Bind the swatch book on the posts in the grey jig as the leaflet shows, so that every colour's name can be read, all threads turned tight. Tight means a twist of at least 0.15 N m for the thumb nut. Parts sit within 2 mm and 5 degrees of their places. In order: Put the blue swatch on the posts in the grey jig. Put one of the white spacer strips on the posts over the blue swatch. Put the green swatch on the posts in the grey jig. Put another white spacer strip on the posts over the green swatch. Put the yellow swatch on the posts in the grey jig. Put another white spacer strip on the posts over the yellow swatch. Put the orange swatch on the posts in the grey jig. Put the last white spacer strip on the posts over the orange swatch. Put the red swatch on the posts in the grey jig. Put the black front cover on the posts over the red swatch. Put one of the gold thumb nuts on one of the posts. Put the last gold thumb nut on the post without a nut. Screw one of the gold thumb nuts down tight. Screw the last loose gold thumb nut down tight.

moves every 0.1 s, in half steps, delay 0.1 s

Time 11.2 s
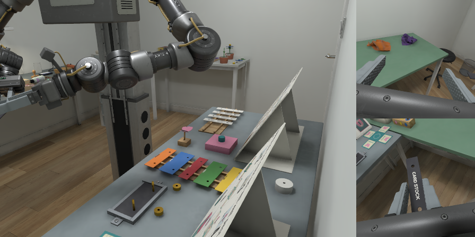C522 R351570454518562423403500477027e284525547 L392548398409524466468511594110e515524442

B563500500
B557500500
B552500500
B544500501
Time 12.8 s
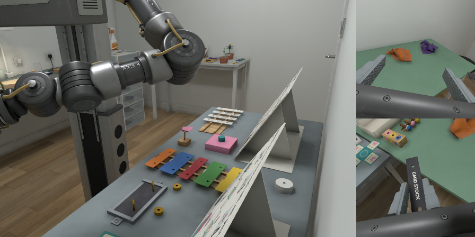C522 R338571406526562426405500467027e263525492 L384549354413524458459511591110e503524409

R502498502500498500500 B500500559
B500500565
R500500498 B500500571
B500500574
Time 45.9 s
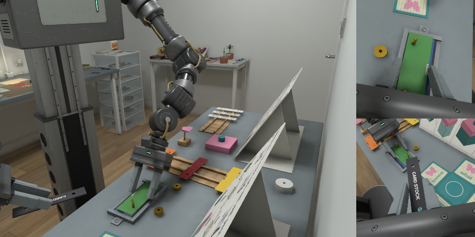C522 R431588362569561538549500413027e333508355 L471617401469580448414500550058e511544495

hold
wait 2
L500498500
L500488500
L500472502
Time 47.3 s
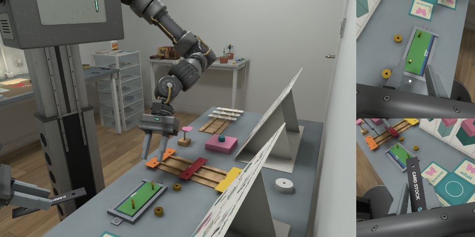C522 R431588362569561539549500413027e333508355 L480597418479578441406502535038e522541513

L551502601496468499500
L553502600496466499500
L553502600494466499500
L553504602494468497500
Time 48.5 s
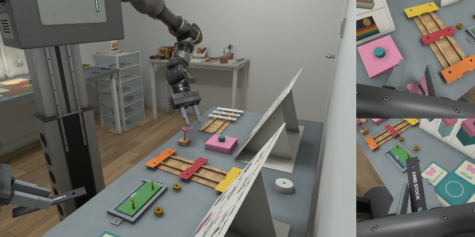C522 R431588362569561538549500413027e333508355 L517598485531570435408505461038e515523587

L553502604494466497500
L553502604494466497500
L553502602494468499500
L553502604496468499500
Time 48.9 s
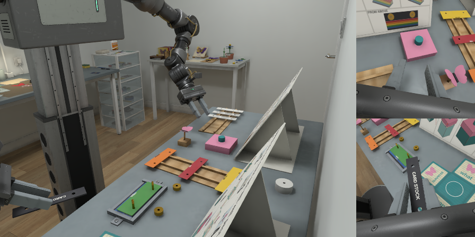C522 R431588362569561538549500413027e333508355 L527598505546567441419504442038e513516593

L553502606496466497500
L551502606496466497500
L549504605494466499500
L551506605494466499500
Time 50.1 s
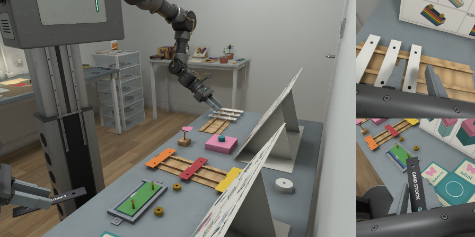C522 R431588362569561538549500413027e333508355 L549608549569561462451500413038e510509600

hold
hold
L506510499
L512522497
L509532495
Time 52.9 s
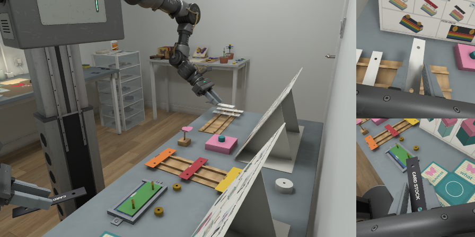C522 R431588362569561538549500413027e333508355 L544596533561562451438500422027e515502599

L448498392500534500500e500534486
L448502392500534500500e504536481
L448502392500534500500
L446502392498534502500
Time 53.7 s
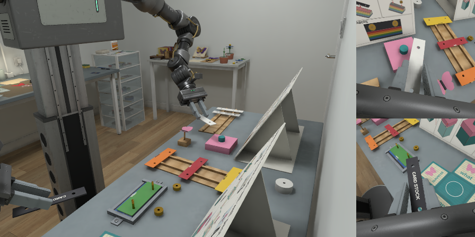C522 R431588362569561538549500413027e333508355 L520596487531561427408500461027e514520589

L447502394500532502500
L447502396500532502500
L447502396500534500500
L447502396500534500500
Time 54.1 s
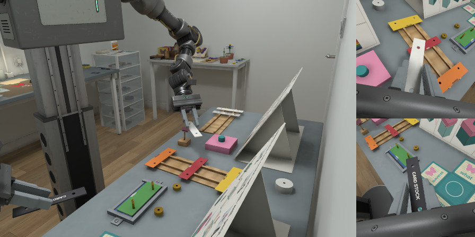C522 R431588362569561538549500413027e333508355 L509596464513561422401500484027e516531577

L447502398500534502500
L447502400500532502500
L447502398500532500500
L445502398502534500500
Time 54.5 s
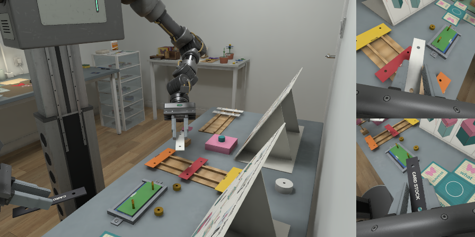C522 R431588362569561538549500413027e333508355 L498597445496561421400500505027e518538563

L447500400502534500500
L447500400500532500500
L445502398500532500500
L447504400500532500500
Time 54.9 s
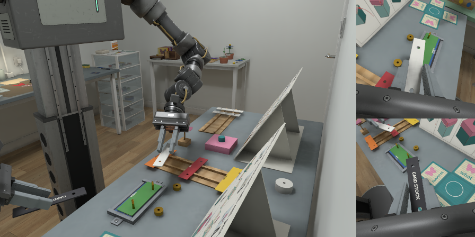C522 R431588362569561538549500413027e333508355 L486597423477561424404500529027e520544540

L450506405500530500500
L455514415500524500500
L466526436502516500500
L479538460
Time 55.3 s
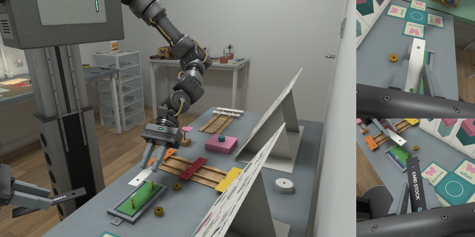C522 R431588362569561538549500413027e333508355 L476600404462561431412500548027e518545514

L490542481500502500500
L497534494
L500522498
hold
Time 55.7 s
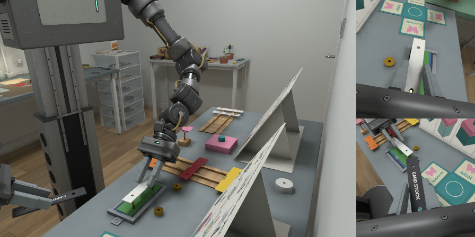C522 R431588362569561538549500413027e333508355 L474608400461562432413500550027e513547506

L500504500
hold
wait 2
L500502502
L498504500
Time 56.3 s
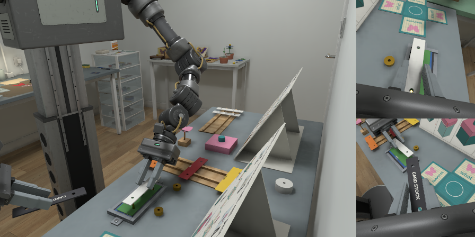C522 R431588362569561538549500413027e333508355 L474609400461562432413500550027e513547506

L498504500
L500504500
L500504502
L500506500
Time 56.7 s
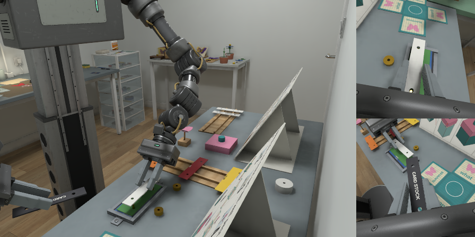C522 R431588362569561538549500413027e333508355 L473609400461562432413500550027e512548506

L500506500
L500506500
hold
hold
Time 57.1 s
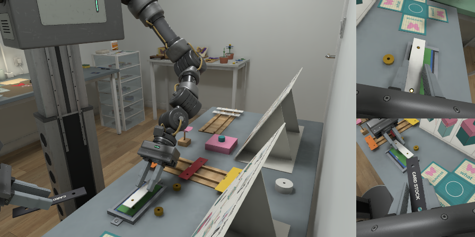C522 R431588362569561538549500413027e333508355 L473611400461562432413500550027e512548506

hold
L500506500
L500512500
L500516500
L500518500
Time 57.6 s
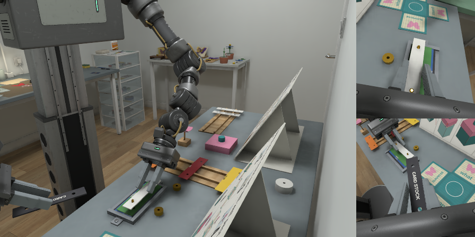C522 R431588362569561538549500413027e333508355 L473612400461562432413500550027e511548506

L500516500
L500510500500500500510
L500504500
hold
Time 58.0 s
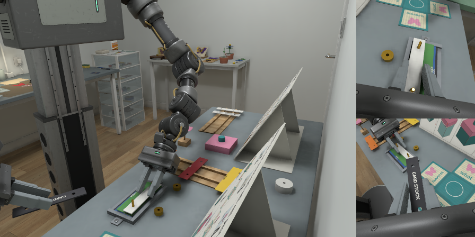C522 R431588362569561538549500413027e333508355 L473615400461562432413500550027e510549505

hold
hold
L500500502
L500498502
L500490502
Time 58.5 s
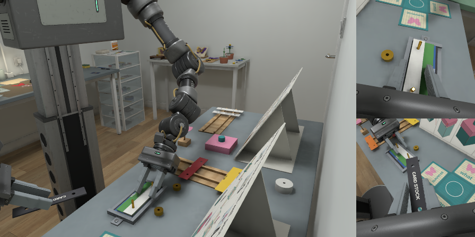C522 R431588362569561538549500413027e333508355 L473616400461562432413500550037e510549505

L502476500
L506456501
L512442502502500500519
L527442509506500497500
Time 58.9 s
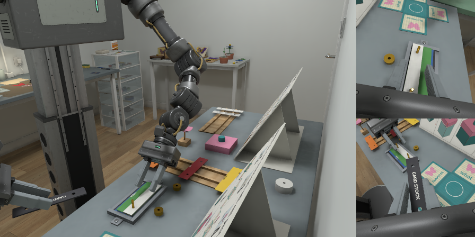C522 R431588362569561538549500413027e333508355 L474609400461562432413500550037e512548506

L546456514509502495500
L571474521513504492500
L590488529519504490500
L603498534521504487500
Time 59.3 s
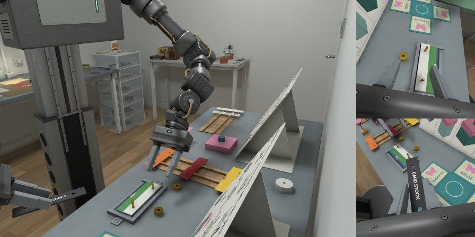C522 R431588362569561538549500413027e333508355 L486601404463569437414500551056e521540507

L605502533521504487500
L605506533521504487500
L605506533521504487500
L603506532521504489500
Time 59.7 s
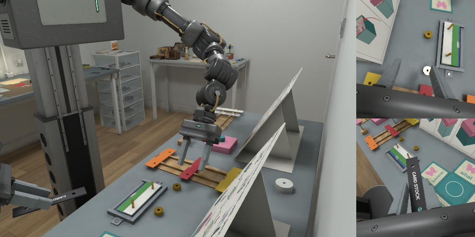C522 R431588362569561538549500413027e333508355 L509601410469580449415501553056e530529505

L603508532521504489500
L592510531519504488500
L584512528517502488500
L565518520511502493500
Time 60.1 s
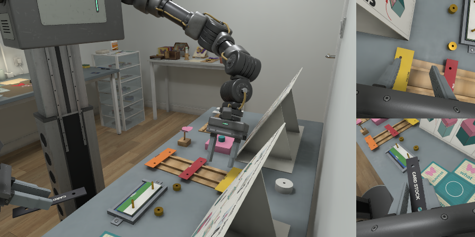C522 R431588362569561538549500413027e333508355 L532604417476590463417500556056e534518498

L544524513507502495500
L523526507
L510520503
L502512502
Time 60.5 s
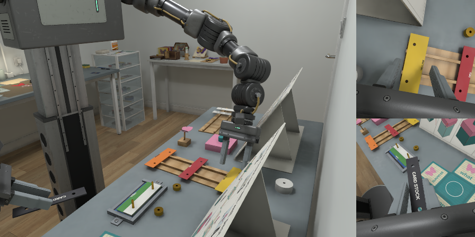C522 R431588362569561538549500413027e333508355 L538609419477591467418500557056e533518493

hold
hold
L495510495
L493522491
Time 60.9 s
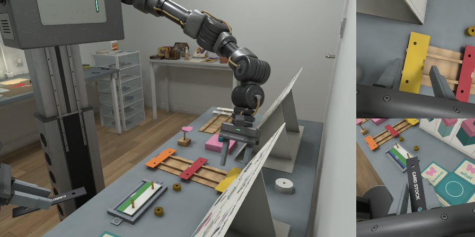C522 R431588362569561538549500413027e333508355 L538609419477591466417500556056e532518493

L493532491
L495534495
L496530497
L500520500
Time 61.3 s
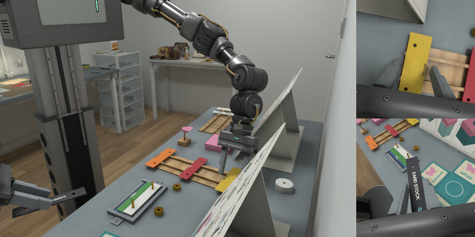C522 R431588362569561538549500413027e333508355 L537616417477591467418500557056e529521489

L500510500
hold
hold
L500498500500498500483
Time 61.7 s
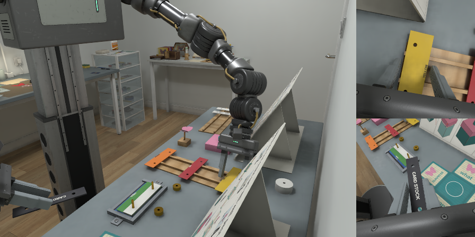C522 R431588362569561538549500413027e333508355 L537618417477591467418500557056e527522487

hold
hold
hold
hold
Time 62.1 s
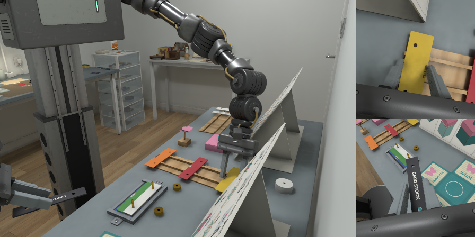C522 R431588362569561538549500413027e333508355 L537618417477591466417500556045e527522487

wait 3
L500488500
L498474500
L494450499
L486434498
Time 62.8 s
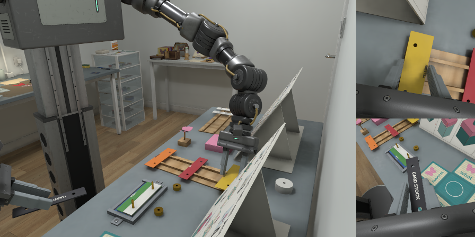C522 R431588362569561538549500413027e333508355 L536612417478592466417500556045e530520491

L467436492
L441452483500498502500
L418470476e495514507
L400484470500496500500
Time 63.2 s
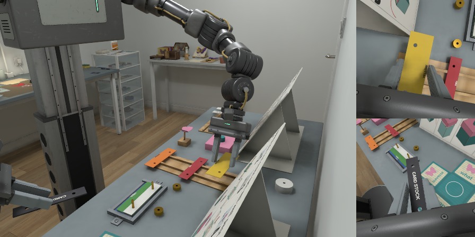C522 R431588362569561538549500413027e333508355 L528602415478591466416500555045e534517495

L393496469500496500500
L391500467
L393502469500498502500
L391504469500496500500
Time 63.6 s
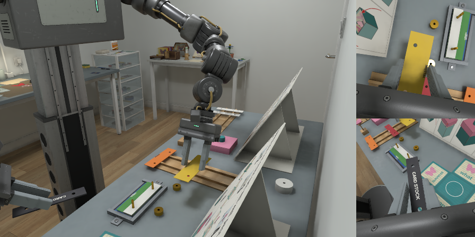C522 R431588362569561538549500413027e333508355 L505601409478591466415500553045e529523492

L394504471500496500500
L394506471500496500500
L404508472
L419514478500498500500
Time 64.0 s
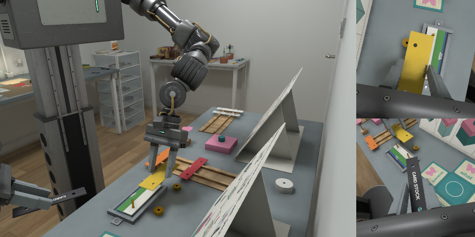C522 R431588362569561538549500413027e333508354 L482602402480591465414500550045e520528484

L444524485
L467530490498498500500
L483528496
L494520499
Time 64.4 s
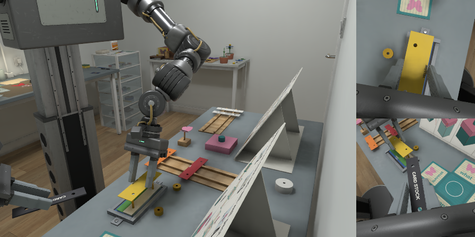C522 R431588362569561538549500413027e333508354 L471607399480591465413500549045e512532479

hold
L500502500
hold
hold
hold
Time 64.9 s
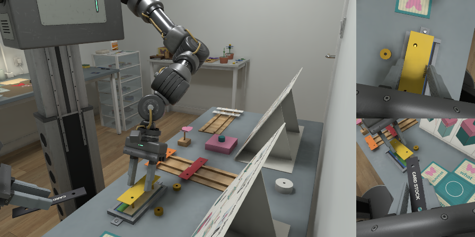C522 R431588362569561538549500413027e333508355 L470609399480591464413500549045e511534479

L500502500
L498504500
L498506500
hold
L500504500
